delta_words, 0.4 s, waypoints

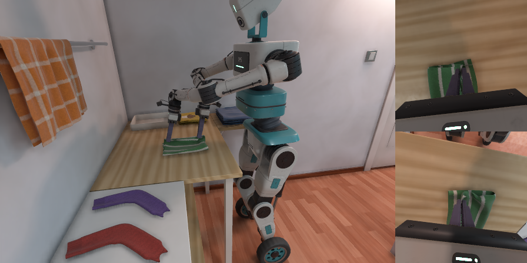R -19 500 1093, -21 97 -12, 12 -10 -99, 4. L -197 500 1067, -27 96 -6, -12 3 99, 8. Base. Camera 1322, -2 40 92, 100 6 0

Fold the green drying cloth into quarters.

R left 1 down 14 away 13 tipnear 1 open 2 L left 2 down 13 away 12 tipnear 1 close 4 B500500500
